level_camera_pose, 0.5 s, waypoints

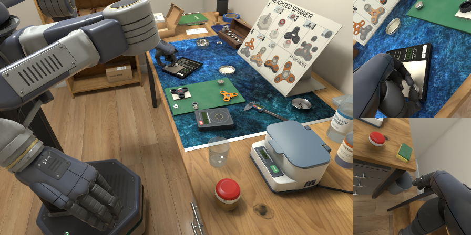R -184 407 247, 0 100 0, 97 0 -26, 96, tips 15 -12 123, 21 106 124, 4 106 125, -13 107 122, -28 104 102. L -73 572 1045, 0 100 0, -99 0 10, 2, tips 18 -34 107, 18 -58 108, 7 -45 64, -10 -42 58, -22 -41 52. Base. Camera 594, -3 65 76, 100 5 0
R454602312500600500597500474096t500500500i500500500m500500500r500500500l500500500 L482643511500600500401500510002t500500500i500500500m500500500r500500500l500500500 B500500500

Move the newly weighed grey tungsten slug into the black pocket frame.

L482643511500600500401500510006t500502500i500497500m500500506r500500502l500501504
